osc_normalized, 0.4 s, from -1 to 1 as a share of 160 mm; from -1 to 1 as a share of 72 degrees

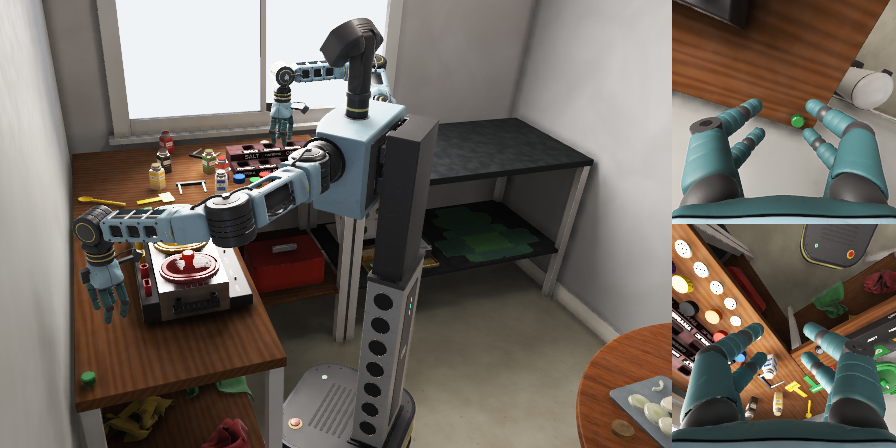R 418 -280 279, 0 0 -100, -21 98 0, 40, tips 19 -28 131, 19 28 131, -19 28 131, -19 -28 131. L 404 577 153, -1 0 -100, -91 42 1, 44, tips 18 30 131, 19 -30 131, -19 -30 131, -19 30 131. Base. Camera -447 1372 1013, 32 -81 -49, -92 -40 6

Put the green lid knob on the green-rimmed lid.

[0.000, 0.000, 0.000, 0.000, 0.000, 0.000, 0.28, 0.000, 0.000, 0.000, 0.000, 0.000, 0.000, 0.000, 0.000, 0.000, 0.000, 0.000, 0.000, -0.014, 0.323, -0.266, 0.000, -0.002, 0.000, 0.21, 0.000, 0.000, 0.000, 0.000, 0.000, 0.000, 0.000, 0.000, 0.000, 0.000, 0.000, 0.000, 0.000, 0.000, 0.000]
